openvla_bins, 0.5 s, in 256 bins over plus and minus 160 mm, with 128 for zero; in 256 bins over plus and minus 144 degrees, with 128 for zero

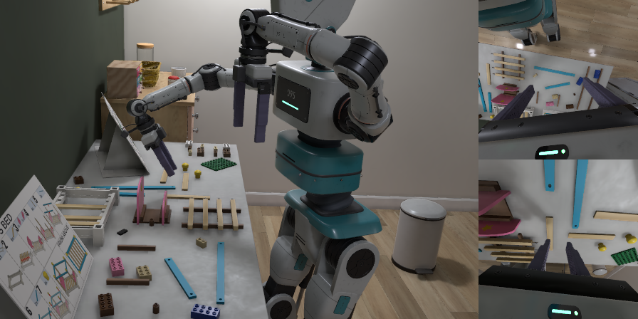R -246 38 1897, 43 84 31, 4 -37 93, 42. L 23 -75 1293, -6 94 33, 37 33 -87, 128. Base. Camera 772, 6 -94 -33

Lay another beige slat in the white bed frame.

150 165 120 126 126 122 83 128 128 128 128 128 128 255 128 128 128
